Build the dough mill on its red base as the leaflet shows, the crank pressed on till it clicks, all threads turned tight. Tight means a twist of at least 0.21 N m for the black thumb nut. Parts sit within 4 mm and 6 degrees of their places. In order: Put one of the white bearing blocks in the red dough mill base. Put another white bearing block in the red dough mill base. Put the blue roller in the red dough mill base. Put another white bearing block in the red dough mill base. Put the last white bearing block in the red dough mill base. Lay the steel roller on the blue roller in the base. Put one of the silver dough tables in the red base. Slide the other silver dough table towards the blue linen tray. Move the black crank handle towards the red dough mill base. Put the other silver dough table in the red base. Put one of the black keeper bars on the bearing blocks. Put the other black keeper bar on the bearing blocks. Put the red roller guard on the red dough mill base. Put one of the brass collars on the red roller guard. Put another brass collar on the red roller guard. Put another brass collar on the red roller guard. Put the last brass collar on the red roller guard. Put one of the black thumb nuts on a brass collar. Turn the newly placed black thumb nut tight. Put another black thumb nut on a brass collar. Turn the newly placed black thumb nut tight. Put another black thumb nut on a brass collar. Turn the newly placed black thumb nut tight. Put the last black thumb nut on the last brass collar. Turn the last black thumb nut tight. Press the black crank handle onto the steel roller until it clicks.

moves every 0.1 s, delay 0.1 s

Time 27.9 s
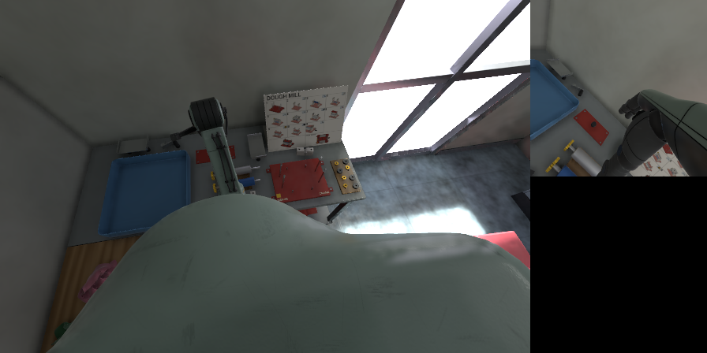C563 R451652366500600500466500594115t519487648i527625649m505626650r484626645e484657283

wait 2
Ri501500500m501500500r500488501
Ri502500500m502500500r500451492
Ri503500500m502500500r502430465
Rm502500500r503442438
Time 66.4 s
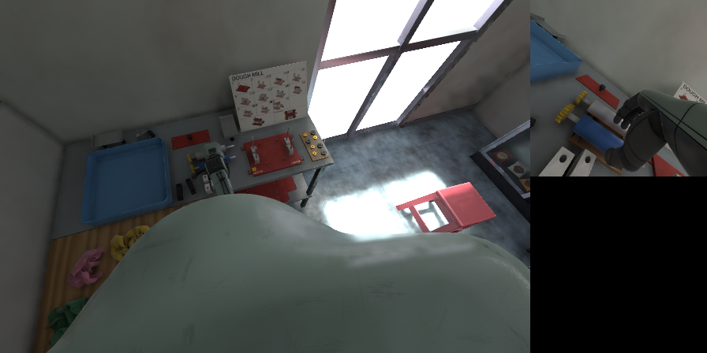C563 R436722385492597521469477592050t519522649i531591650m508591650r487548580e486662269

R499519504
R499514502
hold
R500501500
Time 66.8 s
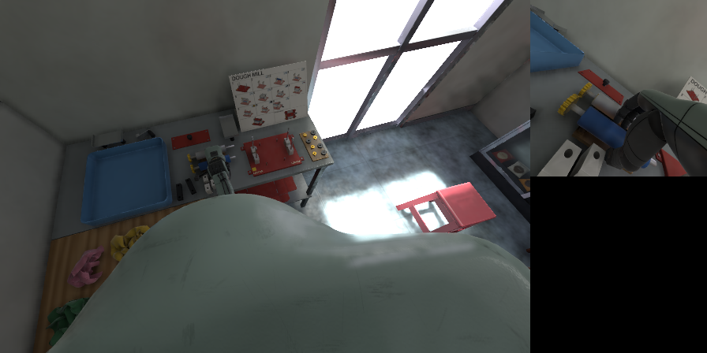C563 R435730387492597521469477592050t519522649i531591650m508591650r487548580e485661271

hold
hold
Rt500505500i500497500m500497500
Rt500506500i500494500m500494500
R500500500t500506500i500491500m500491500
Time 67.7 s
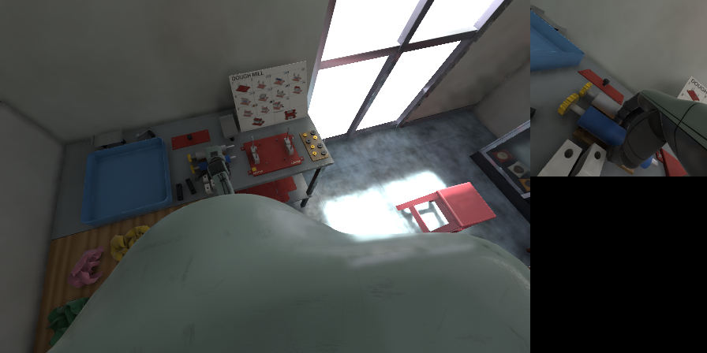C563 R435730387492597521469477592038t520528649i531585650m508585650r487548579e485661271

Rt504541485i498479494m499480493
R500493500i498479494r500500496
R501481501i498478494m499479492r500500497
R505465503500500500500t504540485r500500497
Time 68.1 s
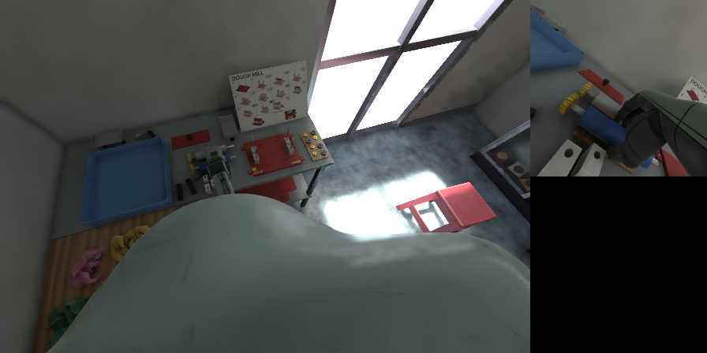C563 R435727387492597521469477592035t520530648i530584650m508584649r487548574e486661270

R512451503499500500500r500501497
R523447505498500499500
R535449509497500499500t504537486i498481494m499482493r500501497
R544456513496501499500t504535488i498482495m499483494r500501497
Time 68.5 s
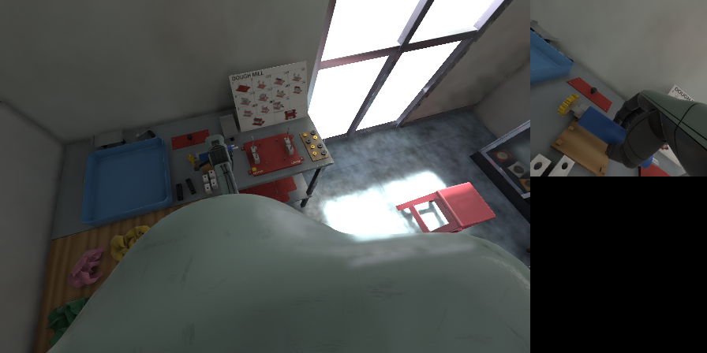C563 R445706389493598519469480593035t520530648i531583650m508584649r487550571e489661270

R551464515495501498500t503534488i498483495r500501497
R556471515495501498500t503533489m500484495r500501498
R559475516495501498500r500502499
R560479516494501498500t503532489
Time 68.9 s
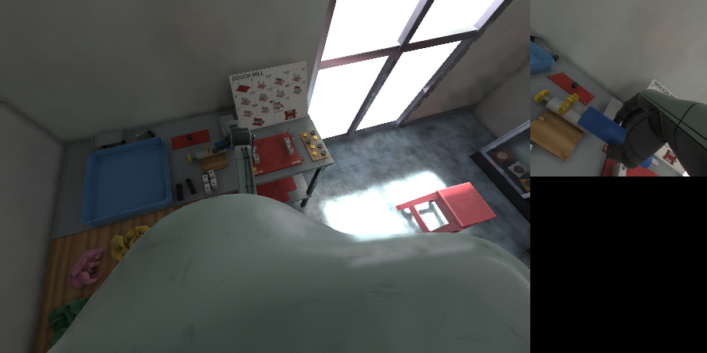C563 R469693395496599512470487594035t520529648i530584650m508584650r487551568e493659278

R561482516494501498500t503532490i498484496
R559490516495501498500t503531490m499485495
R556500515496501498500
R550514513496501499500
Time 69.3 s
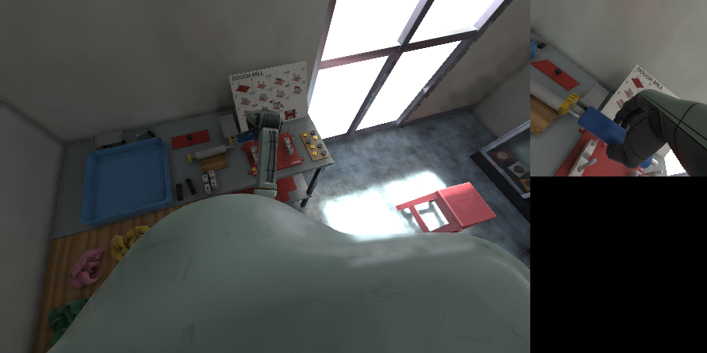C563 R495689402498600504471495595035t520530648i530584650m508584650r487552568e501655289

R541528510497501499500t503530491i499484496
R529540507498501499500
R518549505499500499500
R509545503500500499500
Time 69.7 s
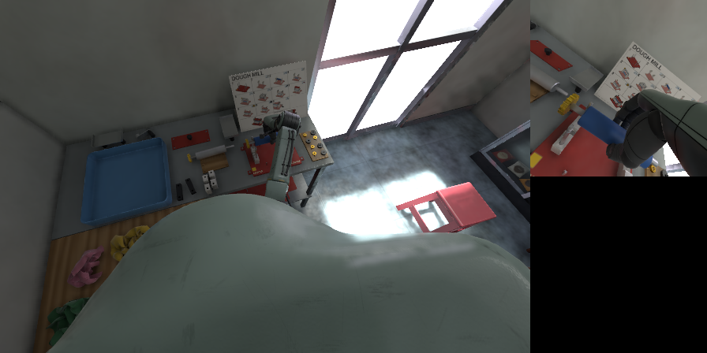C563 R510709405498600500471500596035t520529649i531584650m508584650r487552568e506652294

R503534500
R500520499
hold
hold
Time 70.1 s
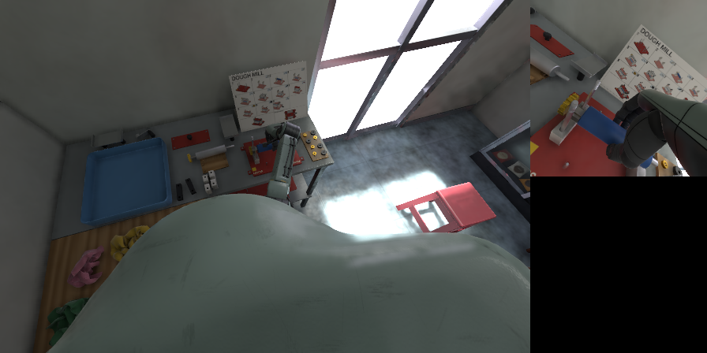C563 R510717405499600500471500596035t520529649i531584650m508584650r487552568e506652294

hold
hold
R500509500500501500500
R500519500499501500500
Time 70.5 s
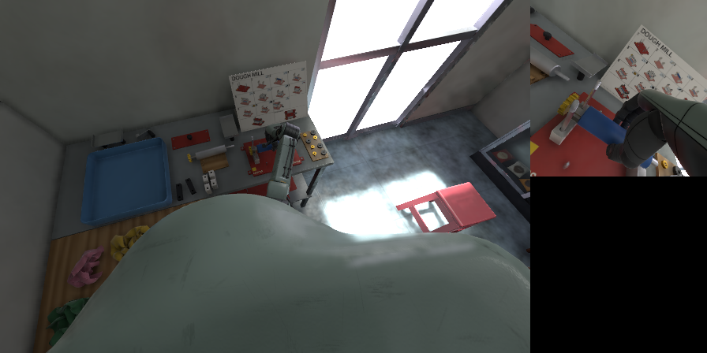C563 R510718406499600500472499596035t520529649i531584650m508584650r487552568e506652294

R500521499
R500515500
R500507500
R500501500
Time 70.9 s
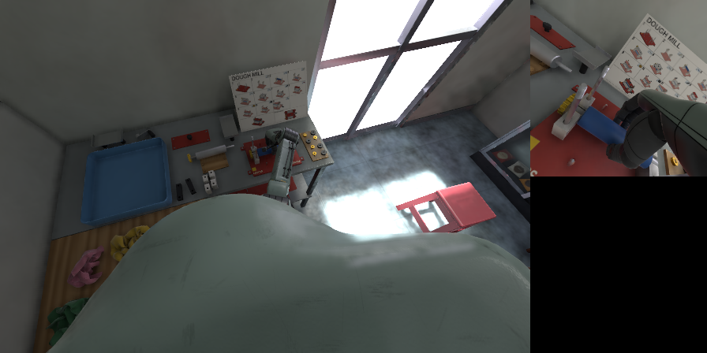C563 R510725406499600499472500596035t520529649i531583650m508584650r487552568e507651296

Rt503532490
hold
Rt502524493i499488497m499488496
R500501499t501508498i500496499m500496499
Rt500499500i500501500m500501500
hold
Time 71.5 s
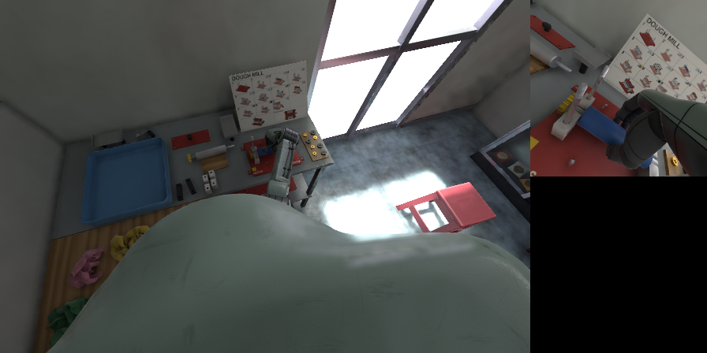C563 R510725406499600500472500596038t520528648i531585650m508585650r487552568e507651296

Ri500501500
Rt500499500m500501500
Rt500497500i500502500m500503500
Rt500492500i500506500m500506500r500498503
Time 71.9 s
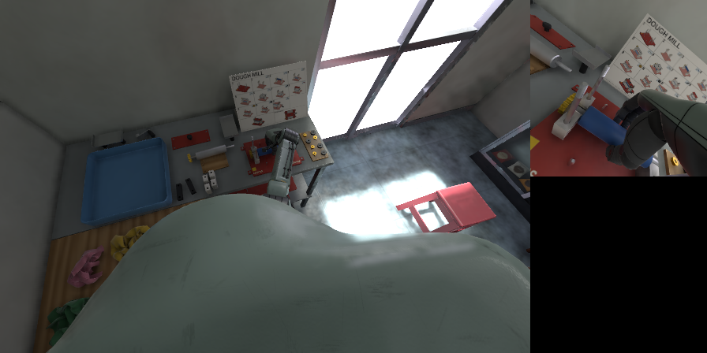C563 R510726405499600499472500596042t520526649i531587650m508587650r487552568e507651296

Rt500491500i499511500m500509500r500497507
Rt500490500i500511500m500510500r500497508
Rt500491500i500510500m500510500r500499507
Rt500490500i500509500m500510500r500499505
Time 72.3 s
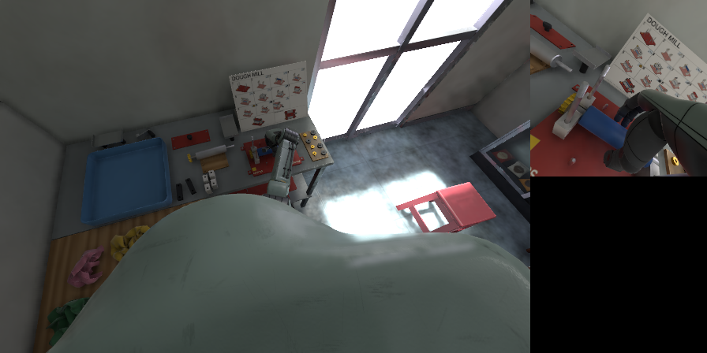C563 R510726405499600499472500596068t519513649i531601650m508600650r487549577e507651296

Rt500490500i500510500m500510500
Rt500489500i500510500m500511500r500500502
Rt500489500i500510500m500511500
Rt500491500i500507500m500508500
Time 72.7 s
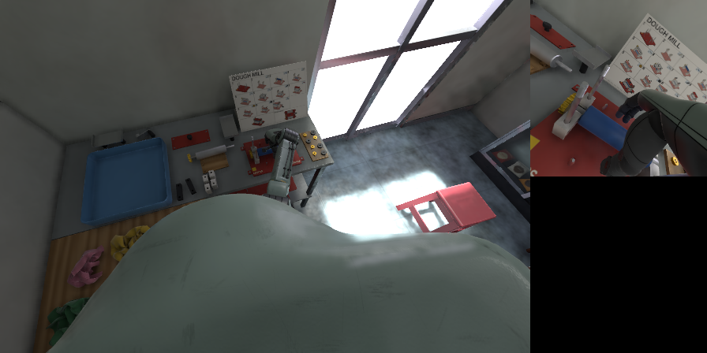C563 R510726405499600499472500596092t519501649i531612650m508613650r487548580e507651296

Rm500504500
hold
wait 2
R500498500
R499488500
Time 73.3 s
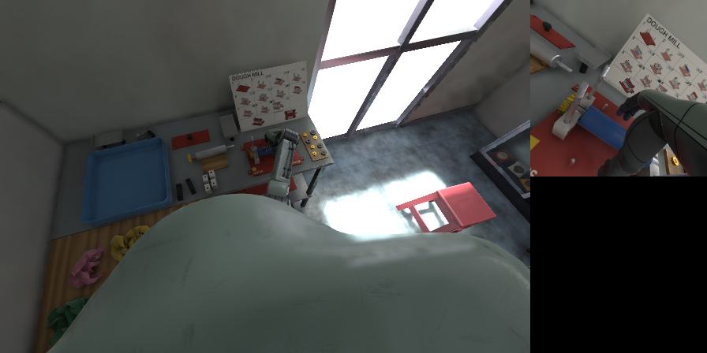C563 R510725405499600499472500596101t519496649i531616650m508616650r487549580e507651296

R499475500
R497459499
R492449495
R484448491
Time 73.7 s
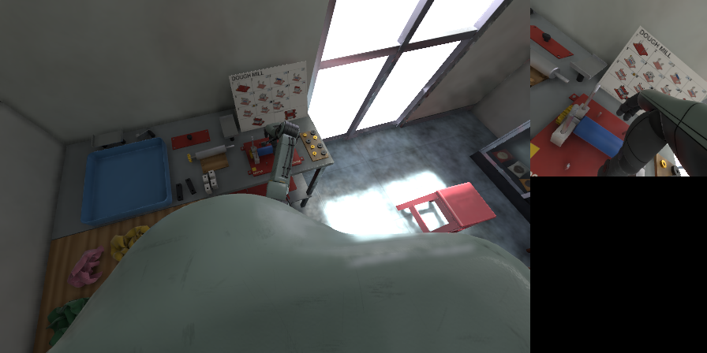C563 R508706404499600500472500596101t519496649i531616650m508617650r487549580e505653292

R475454486
R464467480
R456481476
R450497472
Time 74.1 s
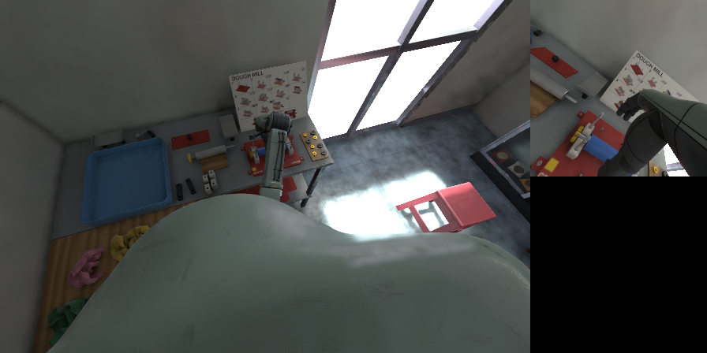C563 R494693397499600500472499596101t519496649i531616650m508617650r487549580e500656285

R447508470
R446516470
R446519470500499500500
R447520470
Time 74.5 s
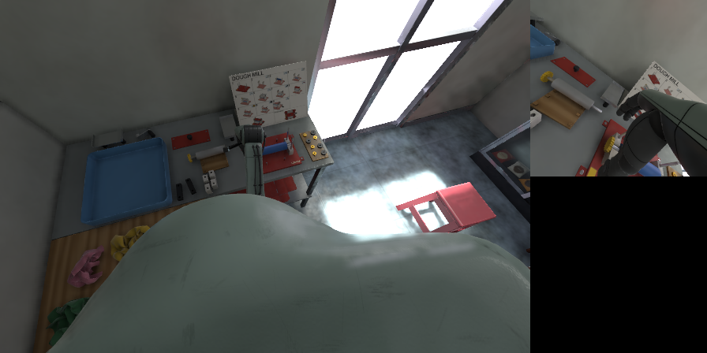C563 R470699384500600500472500596101t519496649i531616650m508617650r487549580e493661273

R448520470
R449522471
R450524472
R454527474
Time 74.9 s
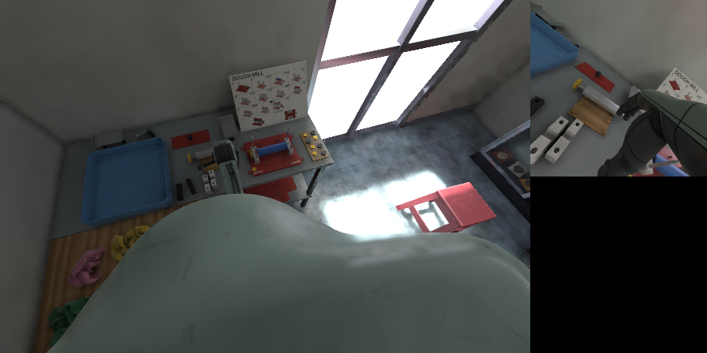C563 R445710369500600500472500596101t519496649i531616650m508617650r487549580e490663263

R461529477
R474526485
R487521492
R496512497
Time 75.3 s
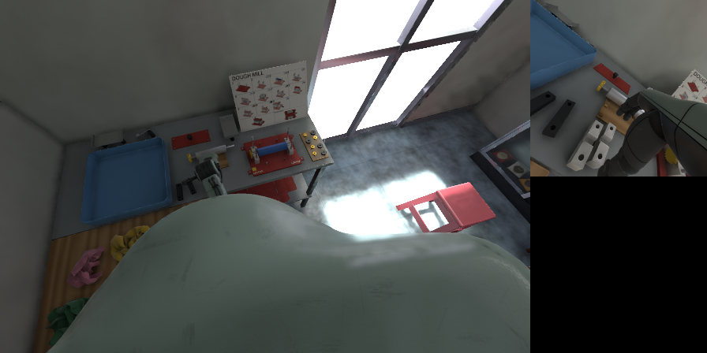C563 R435720364500600500472500596101t519496649i531616650m508617650r487549580e489663260

R500504500
hold
hold
R500501500
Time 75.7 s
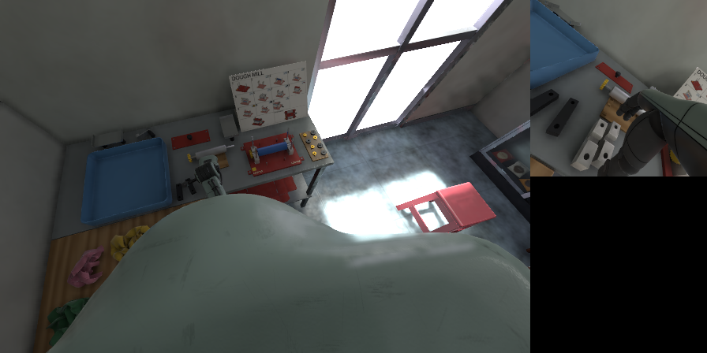C563 R435721364500600500472500596101t519496649i531616650m508617650r487549580e488663260

R501505500500499500500
R501511500
R501515500
R500514500
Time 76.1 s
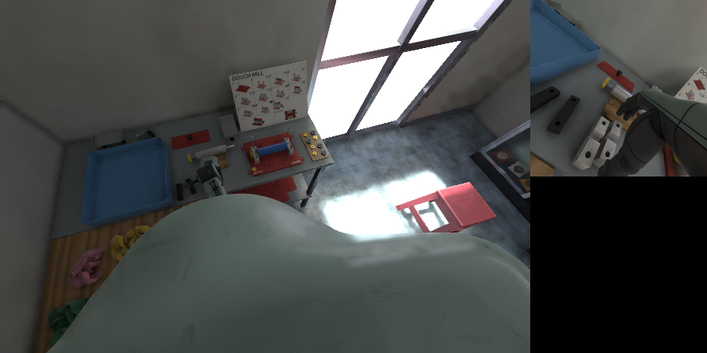C563 R435726364500600500471500596101t519496649i531616650m508617650r487549580e488663260

R500511500
R500506500
hold
hold
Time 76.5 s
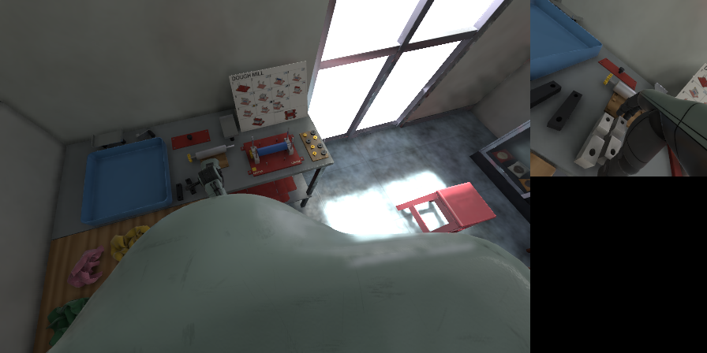C563 R435729364500600500471500596101t519496649i531616650m508617650r487549580e488663260

Rt500501500m500499500
Rt500505500i500496500m500495500
Rt500508500i500493500m500492500
Rt500510500i500490500m500490500
Rt500510500i500490500m500490500
Rt500508500i500498500m500497499r500500499
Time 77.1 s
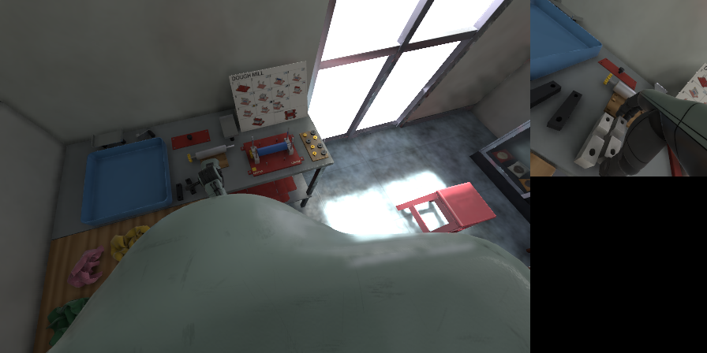C563 R435729364500600500471500596085t520504649i531608650m508608650r487549580e488663260

Rt501525500i499492501m500491499r500500497
Rt502542495i498484500m499483497r500500496
R500498500t503543494i498480500m499480497
R502489501t503544493i499477499m499476496r500500497
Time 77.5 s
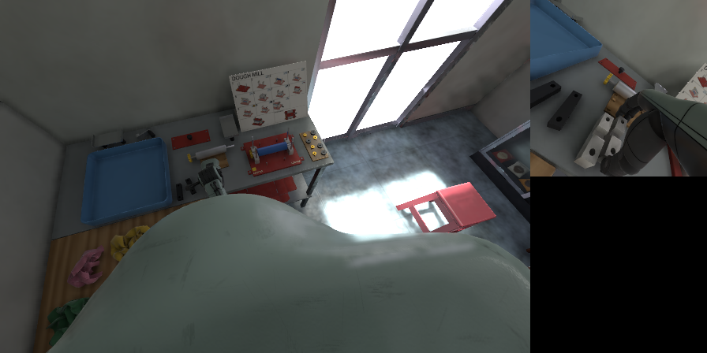C563 R435728364500600500471500596082t520507649i530608650m508608650r487549576e488663260

R506478504i499476499r500500497
R517469512r500500497
R529464520r500501497
R538464527
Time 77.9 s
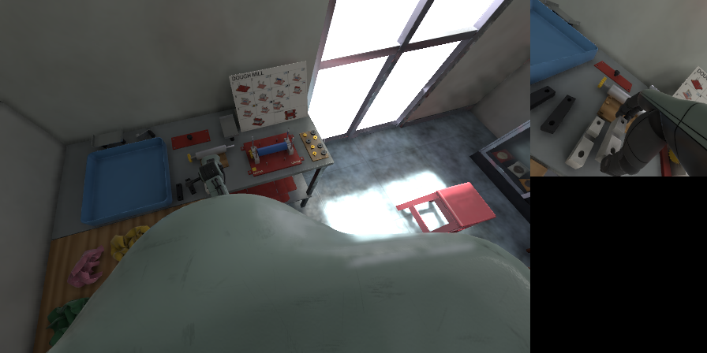C563 R441718367499600500471500596081t520507649i530608650m508608650r487549573e490663262

R543466530t502544492r500501497
R545468532
R545469532r500501497
R545471531
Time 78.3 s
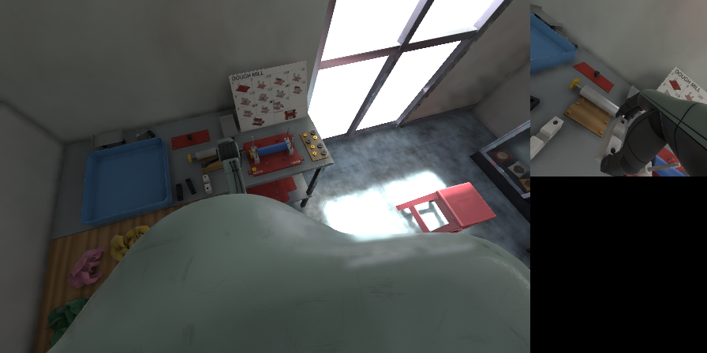C563 R460703380499600500471500596081t520507649i530608650m508608650r487550569e491661271

R546472531
R544475530
R540479528
R531487521
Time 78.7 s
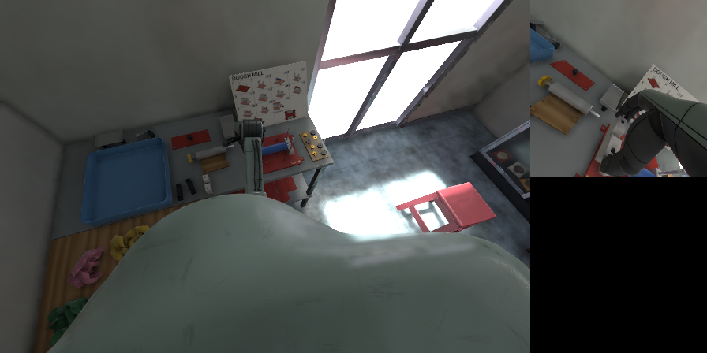C563 R479692394499600500471500596081t519507649i530608650m508608650r487551568e496657285

R521494514
R510499507
hold
R500500499
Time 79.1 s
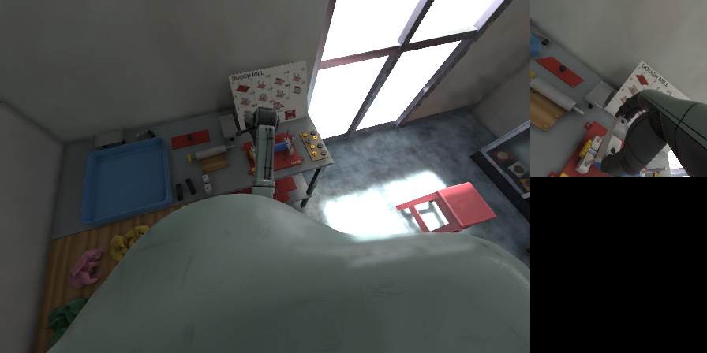C563 R487690399499600500471500596081t519507649i530608650m508608650r487551568e498655289

hold
hold
hold
R500500500
R500502499
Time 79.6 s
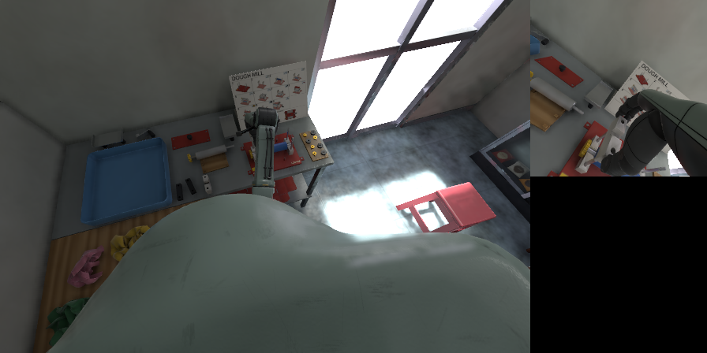C563 R487690399500600500471500596081t519507649i530608650m508608650r487551568e498655289

R500509499
R500515499
R500517500
R500516500
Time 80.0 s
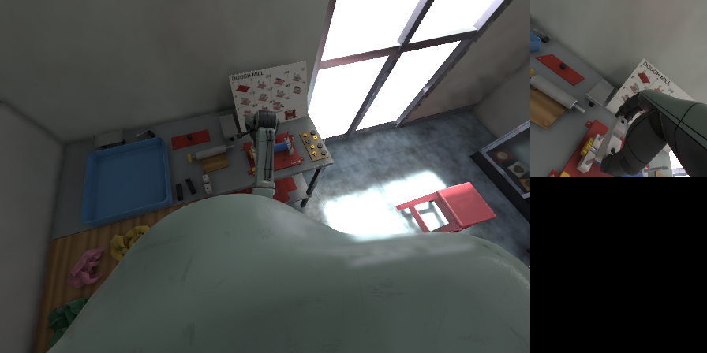C563 R488696399500600500471500596081t519507649i530608650m508608650r487551568e498656287

R500509500
hold
Rt501543493i499478499m500477497r500501499
hold
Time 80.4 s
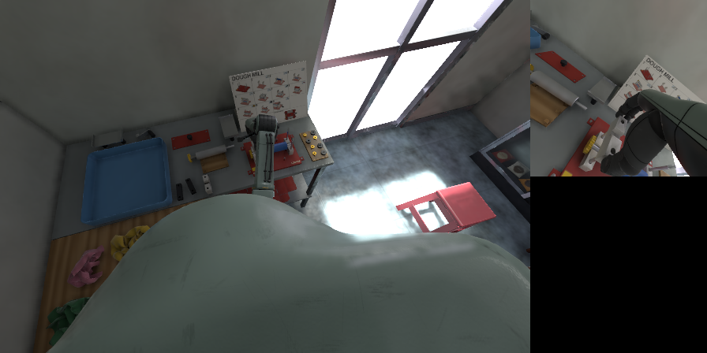C563 R488698399500600500471500596081t519507649i530608650m508607650r487551568e498656287

R500501500
R500510499
R500521499
R500529500
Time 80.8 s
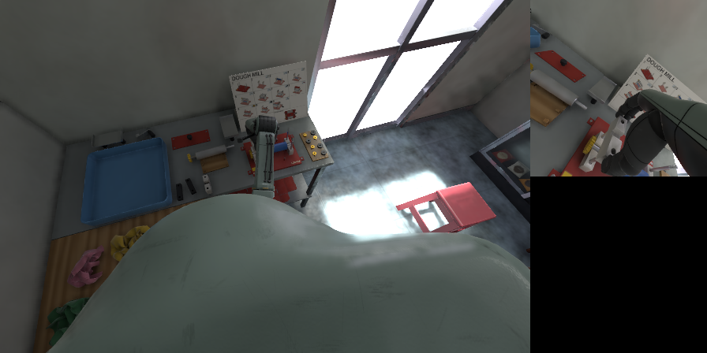C563 R488701399500600500471500596081t518507649i531607650m508608650r487552567e498656286

R500532500t503542493m499478496
R500526500500500500500
R500516500
R500507500
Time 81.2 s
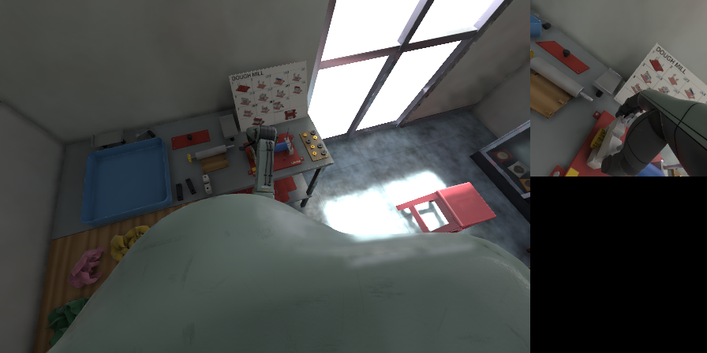C563 R488714399499600499471501596081t518507649i531607650m508608650r487552567e498656286

hold
Rt504541494i499479499m500479497
hold
Rt502531497i499485500m500484498
